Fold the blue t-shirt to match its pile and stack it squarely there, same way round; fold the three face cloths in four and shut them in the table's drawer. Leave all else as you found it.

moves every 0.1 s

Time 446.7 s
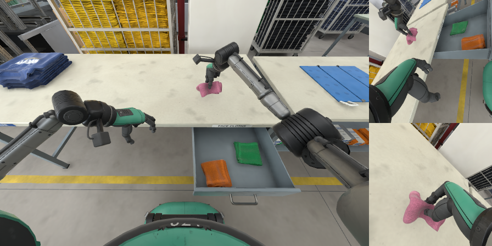C552 R533598390501600501496499600008t513525625i525548625m507548626r490543556l478542551e571564291 L460596312500600500423500436067t515494624i524412625m506412625r490460566l479461560e382571242 E500545

hold
hold
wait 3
R499500500
hold
hold
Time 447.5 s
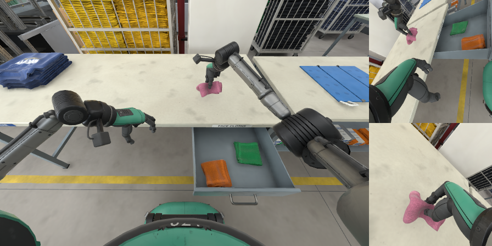C552 R532597390501600501496499600008t513525625i525548625m507548626r490543556l478542551e571564291 L460596312500600500423500436067t515494624i524412625m506412625r490460566l479461560e382571242 E500545

R500499500
hold
R500499498
R500499494
R501498488
R501497482
R502497477501500501500
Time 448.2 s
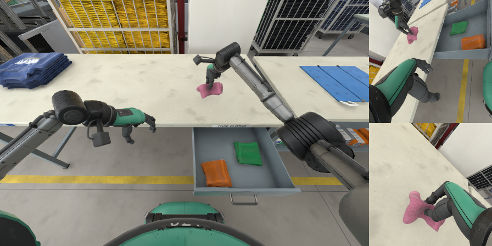C552 R532597386501600501496499600008t513525625i525548625m507548626r490543556l478542551e575566289 L460596312500600500423500436067t515494624i524412625m506412625r490460566l479461560e382571242 E500545

R501498473
R502498471e521508486
R501498471500501500500
R502498471
R501499470500501500500
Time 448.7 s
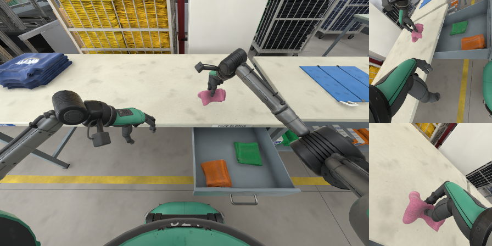C552 R533596371500600502497498600008t513525625i525548625m507548626r490543556l478542551e584571281 L460596312500600500423500436067t515494624i524412625m506412625r490460566l479461560e382571242 E500545

R502499471501500500500
R502500471501500500500t506541484
R502500471
R501501470500501500500
R501501470501501500500
